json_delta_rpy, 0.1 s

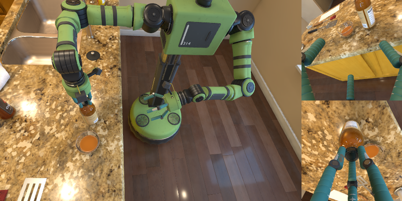R 365 -499 1106, 1 -1 -100, 17 99 0, 27. L 398 -240 1071, 17 -94 -31, -98 -18 0, 102. Camera 713 -345 1704, -49 17 -85, 11 98 13

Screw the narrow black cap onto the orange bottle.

{"right": {"position": {"x": 0.1, "y": -0.4, "z": 2.0}, "grip": 0.00}}
